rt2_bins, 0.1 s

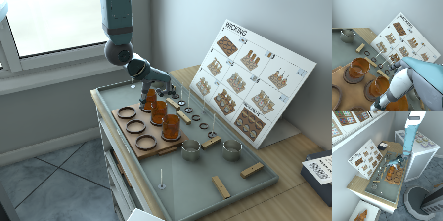R 504 182 106, 3 2 -100, 94 34 3, 72, tips 15 -12 123, 15 106 123, 6 43 75. Camera 426 -598 627, 11 81 -58, 99 -13 0

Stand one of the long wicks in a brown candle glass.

0 128 128 129 128 128 128 119 128 134 128 128 120 127 128 128 128
